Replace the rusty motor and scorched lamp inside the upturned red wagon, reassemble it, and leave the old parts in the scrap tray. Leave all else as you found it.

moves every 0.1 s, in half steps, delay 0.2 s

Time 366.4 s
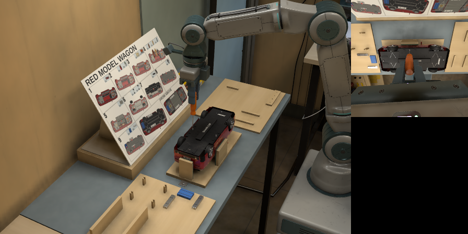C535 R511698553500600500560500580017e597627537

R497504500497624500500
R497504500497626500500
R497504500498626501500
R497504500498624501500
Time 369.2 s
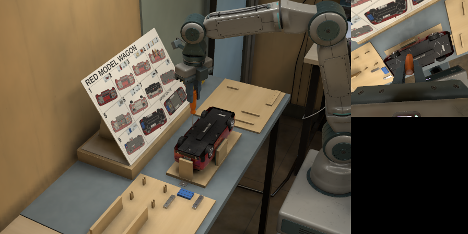C535 R511697553500600500559500581017e597627538

R501500502500378500500
R500500500502376499500
R500500503502376499500
R500500503500378500500
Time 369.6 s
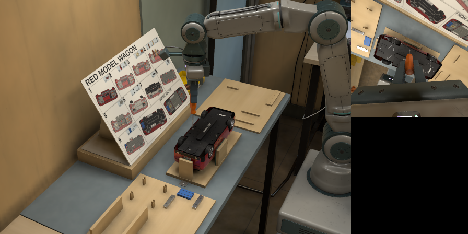C535 R511697553500600500474500596017e598627539

R498500501500378500500
R500500500500378500500
R500500500502376499500
R498500501503376500500
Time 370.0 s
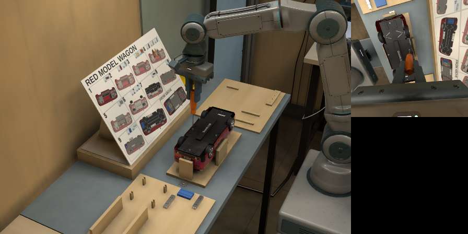C535 R511697553500600500408500539017e598628540

R497500500500378500500
R500500500500378500500
R500502500500386500500
R500506500500426500500
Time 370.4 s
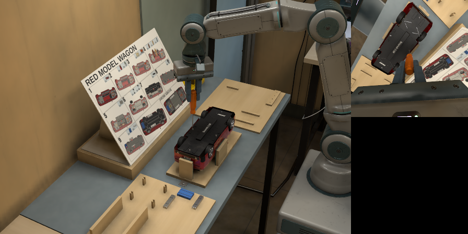C535 R511697554500600500412500453017e598628541

R498510501500480500500
R500508500500546500500
R502504499500596500500
R502504499500618500500
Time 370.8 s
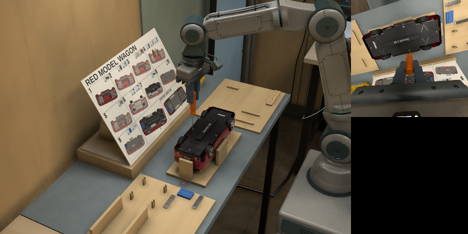C535 R511698554500600500436500423017e598628542

R501504502498624501500
R501504502498626501500
R502504499497626500500
R500504497499624498500
